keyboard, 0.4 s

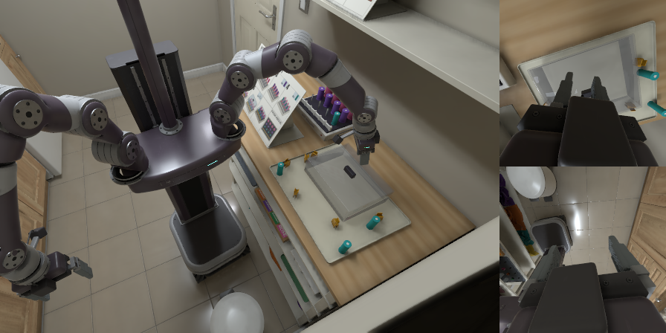R -481 698 159, 0 100 0, -86 0 -51, 94. L 410 693 586, 30 95 -1, -6 1 -100, 38. Base. Camera 840, 0 79 62, 100 0 0

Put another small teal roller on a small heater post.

L> d7 f3 s97 e8
